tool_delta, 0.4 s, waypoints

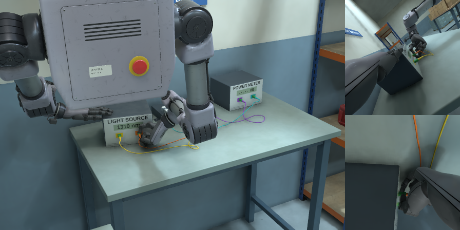R -165 739 1504, -95 7 31, -2 96 -29, 0, tips 13 38 108, 22 55 111, 5 45 62, -12 43 55, -28 40 51. L -351 716 1509, 39 91 16, -85 42 -31, 29, tips 56 -104 74, 30 -143 97, 5 -153 102, -20 -145 97, -44 -122 85. Base. Camera 789, -1 40 92, 100 3 0

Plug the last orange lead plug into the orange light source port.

R497503499500500500501t500498500i500502500m500500500r500500500l500500500 L507514515489502498485t499500500i495520518m499521518r502505506l500500500 B500500500
